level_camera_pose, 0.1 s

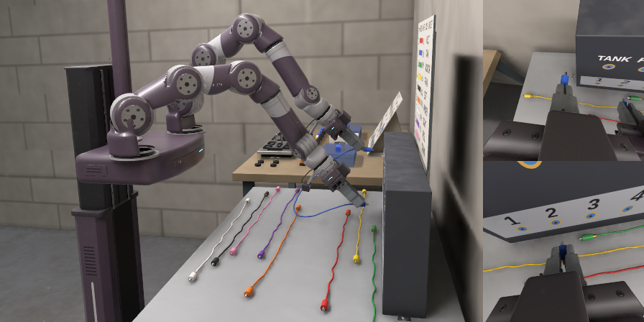R 323 441 1425, 68 71 -19, -26 0 -96, 12. L 355 305 1572, 72 69 0, -24 26 -94, 2. Base. Camera 510, -1 21 98, 100 3 0
R581610606568571481474500404012 L589576643572569500476526406002 B500500500

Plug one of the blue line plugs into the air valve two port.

R581610606568571481474500404000 L589576643572569500475526407000
